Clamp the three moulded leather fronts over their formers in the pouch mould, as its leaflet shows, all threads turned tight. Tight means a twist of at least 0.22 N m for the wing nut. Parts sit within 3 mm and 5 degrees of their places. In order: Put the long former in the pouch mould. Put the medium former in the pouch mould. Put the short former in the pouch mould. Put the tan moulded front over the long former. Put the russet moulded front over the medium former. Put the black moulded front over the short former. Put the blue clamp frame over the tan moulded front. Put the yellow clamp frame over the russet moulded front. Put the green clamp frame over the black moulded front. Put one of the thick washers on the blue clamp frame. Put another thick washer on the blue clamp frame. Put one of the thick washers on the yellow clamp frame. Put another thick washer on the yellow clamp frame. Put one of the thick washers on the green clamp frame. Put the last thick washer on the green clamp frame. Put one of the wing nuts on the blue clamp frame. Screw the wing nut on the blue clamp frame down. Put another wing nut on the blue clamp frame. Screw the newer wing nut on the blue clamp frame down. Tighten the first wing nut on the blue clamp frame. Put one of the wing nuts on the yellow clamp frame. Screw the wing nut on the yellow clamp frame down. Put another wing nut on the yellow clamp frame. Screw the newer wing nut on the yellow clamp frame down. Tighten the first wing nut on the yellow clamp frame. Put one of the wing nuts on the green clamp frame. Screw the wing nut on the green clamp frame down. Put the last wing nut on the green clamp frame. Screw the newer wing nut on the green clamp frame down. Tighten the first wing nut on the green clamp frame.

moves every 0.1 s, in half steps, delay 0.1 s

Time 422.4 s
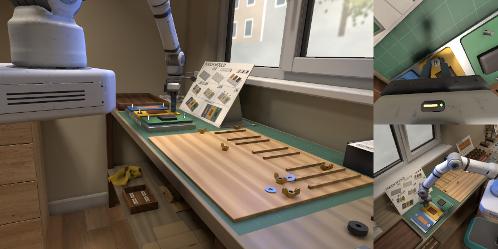C514 R489563539500600500493500400021e463435483

hold
hold
hold
hold
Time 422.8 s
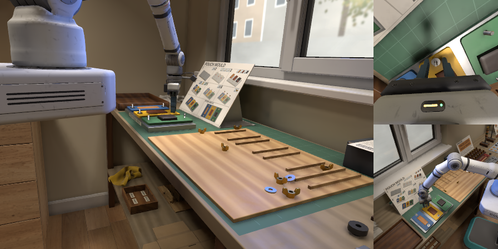C514 R489563539500600500493500400032e463435483

hold
R501468493
R506440479
R519442446
R530466412
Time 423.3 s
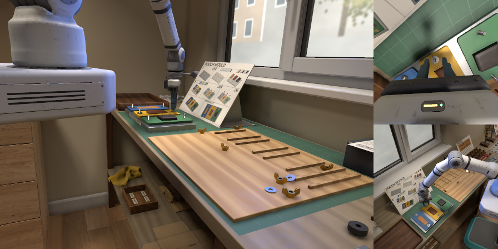C514 R489559539500600500493500400032e463429480

R538486395
R539494391
R537498390
R539500391
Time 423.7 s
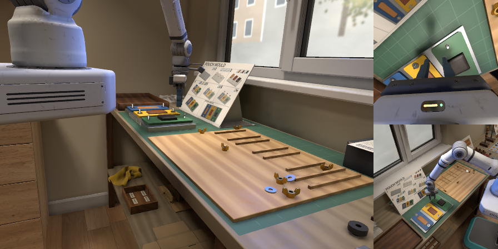C514 R496552520500600501493501400032e468418470

R539500391
R537500390
R536500391
R538500393
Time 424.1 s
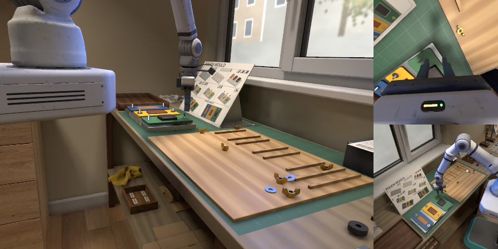C514 R504552494500600501493501400032e476412460

R539500391
R539500391500502500500
R537500390
R537500390
